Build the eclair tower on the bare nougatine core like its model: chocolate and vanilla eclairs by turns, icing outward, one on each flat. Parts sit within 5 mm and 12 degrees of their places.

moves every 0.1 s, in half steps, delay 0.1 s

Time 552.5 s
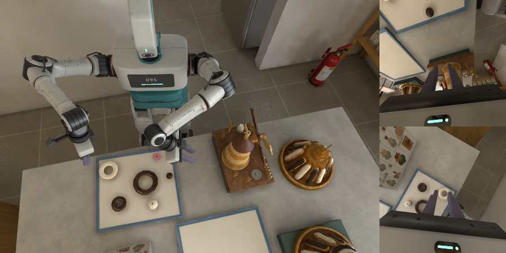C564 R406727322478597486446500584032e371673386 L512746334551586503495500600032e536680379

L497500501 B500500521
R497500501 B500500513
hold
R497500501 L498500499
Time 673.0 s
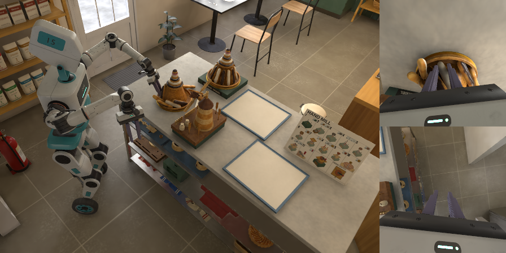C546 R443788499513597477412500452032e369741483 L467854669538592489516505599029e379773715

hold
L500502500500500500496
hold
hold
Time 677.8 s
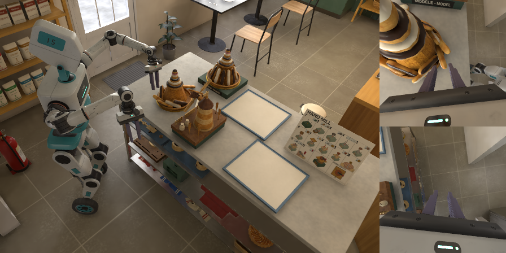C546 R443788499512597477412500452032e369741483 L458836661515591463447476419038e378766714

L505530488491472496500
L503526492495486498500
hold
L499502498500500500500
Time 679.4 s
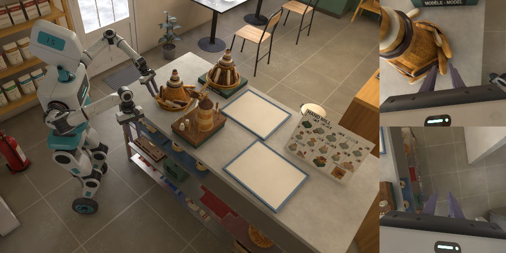C546 R443788500513597477412500452032e369741483 L458846656535592486448507415038e378766713

L503522501
L503522501
L502520499
L500516500
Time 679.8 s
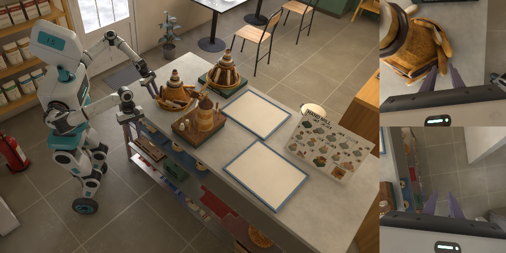C546 R443788499513597477412500452032e369741483 L458850656535592486448507415038e380768713

L500512500500500500496
L501508502
hold
L500502500500500500496
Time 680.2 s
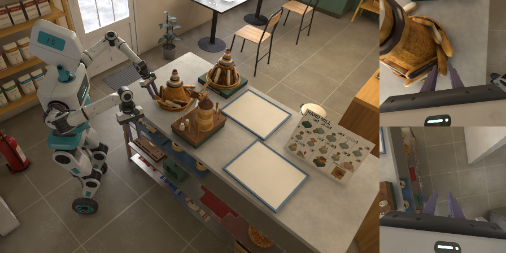C546 R443788499513597477412500452032e369741483 L458852656535593486448507415034e380768713

hold
L500500500500500500496
hold
L500500500500500500496
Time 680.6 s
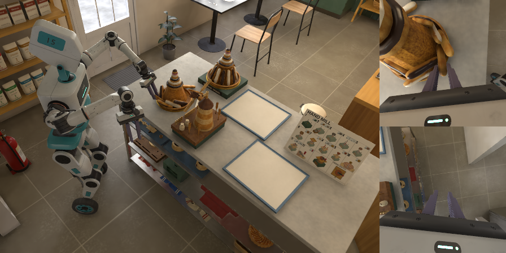C546 R443788499513597477412500452032e369741483 L458852656535593486448507415027e380769713

hold
hold
L498498501500500500496
L497494504
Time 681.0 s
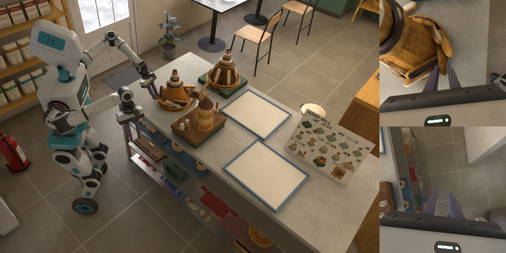C546 R443788499513597477412500452032e369741483 L458852656535593486448507415024e380768713

L496492506
L495490507500500500496
L493488508
L490484512
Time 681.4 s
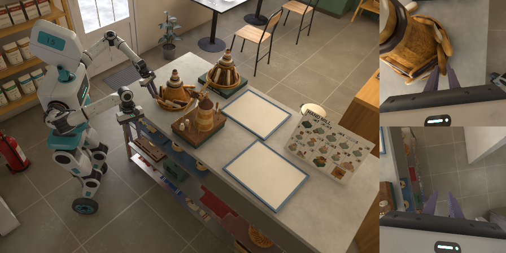C546 R443788499513597477412500452032e369741483 L457850658535593486448507415023e378768715

L489482514
L488480517
L488478517
L488480515500500500496
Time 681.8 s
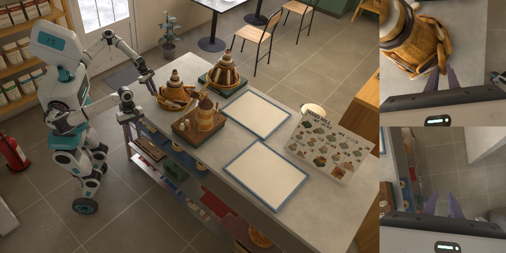C546 R443788500513597477412500452032e369741483 L454846661535593486448507415023e374768717

L494488510
L497496504
hold
hold
hold
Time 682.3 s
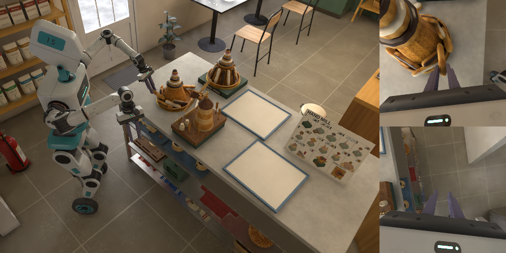C546 R443788499513597477412500452032e369741483 L454844663535593486448507415022e372768718

L486488503
L471474506500498500500
L453468508499490498500
L439474513496478497500
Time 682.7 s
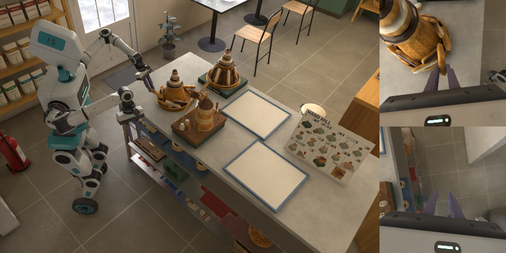C546 R443788499513597477412500452032e369741483 L448840664536592487451507413022e367768722

L436494515494460496500
L439514517494448496500
L447524520497442495500
L456526520497440495500
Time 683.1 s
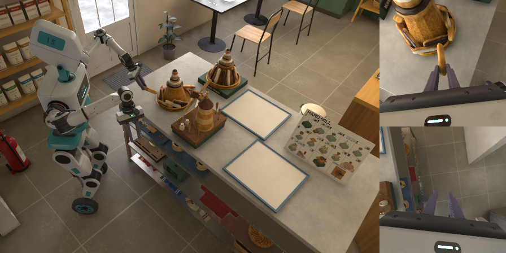C546 R443788500513597477412500452032e369741483 L435841668543590498484505401022e357773726

L469522523499440494500
L479516524500440491500
L487506522501438488500
L489502523502438486500
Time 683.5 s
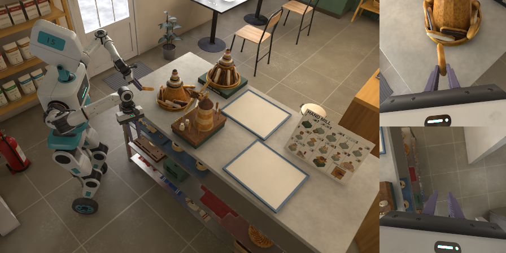C546 R443788500513597477412500452032e369741483 L429844673546587518530504405022e361773725

L490502525505436484500
L490504525506436486500e566480462
L489512523506440486500e566486458
L490522521507448487500e561498458
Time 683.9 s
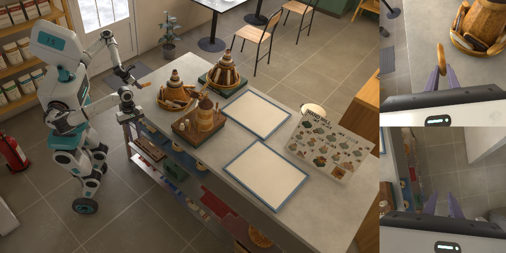C546 R443788499513597477412500452032e369741483 L427846678542581542570501428022e374770717

L492536515506462490500
L496544509504476494500
L497544504
L498538501500498500500
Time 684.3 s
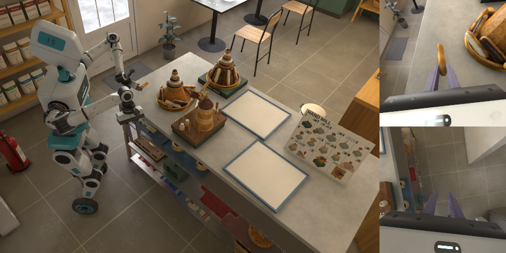C546 R443788499513597477412500452032e369741483 L426854680536577553583500444022e383773712

L500530500
L500522500
L500516500
L500510500
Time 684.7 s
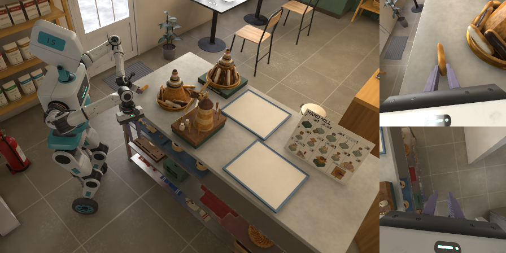C546 R443788500513597477412500452032e369741483 L426860680536577552582500443022e384776711

L500506500
hold
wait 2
L499500498500500500523
hold
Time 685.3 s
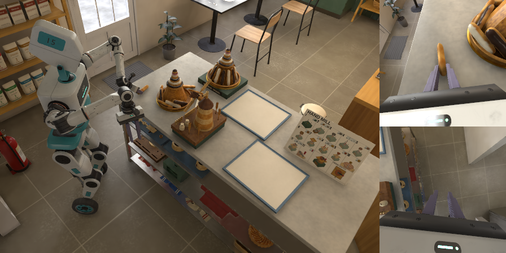C546 R443788500513597477412500452032e369741483 L426861680536577552582500443022e385776711

hold
hold
hold
hold
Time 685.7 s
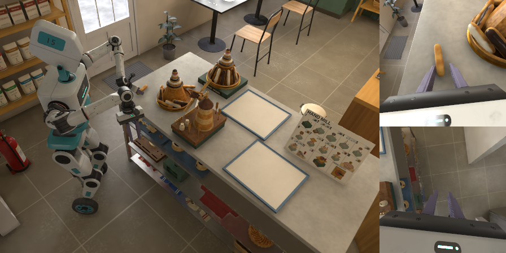C546 R443788500513597477412500452032e369741483 L426861680536577552582500443045e385776711

hold
hold
hold
L495498503
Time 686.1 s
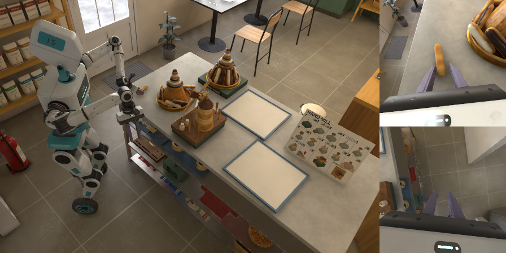C546 R443788499513597477412500452032e369741483 L426861680536577552582500443045e385776711

L493498508498498501500
L500502518487498509500
L513504525475498517500e443490542
L517504529470498520500
